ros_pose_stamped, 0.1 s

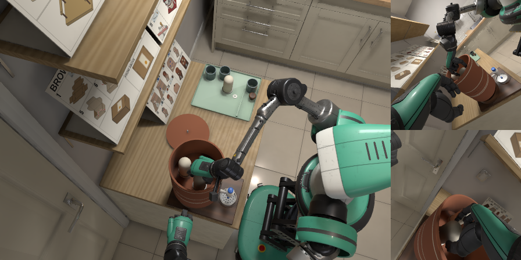R 484 105 322, 0 -1 -100, 99 -14 0, 33, tips 16 14 124, 15 77 126, 7 45 63, -10 43 56, -22 42 51. L 485 299 388, 19 -25 -95, -4 97 -26, 24, tips 15 -27 124, 23 -67 125, 6 -66 125, -10 -40 66, -22 -40 59. Base. Camera 381 485 1556, 13 -42 -90, -96 -29 0
right_pose: {position: {x: 0.4838, y: 0.1049, z: 0.3223}, orientation: {x: 0.755, y: 0.656, z: -0.001, w: 0.003}}
right_gripper: {position: 0.0325}
right_thumb: {thumb_x: 0.0157, thumb_y: 0.0136, thumb_z: 0.1243}
right_index: {index_x: 0.0151, index_y: 0.0773, index_z: 0.1257}
right_middle: {middle_x: 0.0066, middle_y: 0.0449, middle_z: 0.0630}
right_ring: {ring_x: -0.0100, ring_y: 0.0430, ring_z: 0.0560}
right_little: {little_x: -0.0220, little_y: 0.0420, little_z: 0.0506}
left_pose: {position: {x: 0.4845, y: 0.2990, z: 0.3878}, orientation: {x: -0.031, y: 0.987, z: -0.128, w: 0.092}}
left_gripper: {position: 0.0241}
left_thumb: {thumb_x: 0.0148, thumb_y: -0.0273, thumb_z: 0.1240}
left_index: {index_x: 0.0234, index_y: -0.0667, index_z: 0.1252}
left_middle: {middle_x: 0.0062, middle_y: -0.0661, middle_z: 0.1254}
left_ring: {ring_x: -0.0101, ring_y: -0.0401, ring_z: 0.0659}
left_little: {little_x: -0.0217, little_y: -0.0396, little_z: 0.0590}
base: {forward: 0.0000, left: 0.0000, turn_left: 0.000}

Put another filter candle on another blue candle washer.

right_pose: {position: {x: 0.4826, y: 0.1047, z: 0.3219}, orientation: {x: 0.585, y: 0.811, z: -0.001, w: -0.001}}
right_gripper: {position: 0.0373}
right_thumb: {thumb_x: 0.0147, thumb_y: 0.0096, thumb_z: 0.1243}
right_index: {index_x: 0.0151, index_y: 0.0823, index_z: 0.1257}
right_middle: {middle_x: 0.0066, middle_y: 0.0449, middle_z: 0.0640}
right_ring: {ring_x: -0.0100, ring_y: 0.0430, ring_z: 0.0570}
right_little: {little_x: -0.0214, little_y: 0.0416, little_z: 0.0509}
left_pose: {position: {x: 0.4848, y: 0.2980, z: 0.3884}, orientation: {x: -0.031, y: 0.987, z: -0.128, w: 0.092}}
left_gripper: {position: 0.0238}
left_thumb: {thumb_x: 0.0150, thumb_y: -0.0280, thumb_z: 0.1240}
left_index: {index_x: 0.0234, index_y: -0.0666, index_z: 0.1252}
left_middle: {middle_x: 0.0061, middle_y: -0.0661, middle_z: 0.1254}
left_ring: {ring_x: -0.0102, ring_y: -0.0402, ring_z: 0.0660}
left_little: {little_x: -0.0210, little_y: -0.0397, little_z: 0.0585}
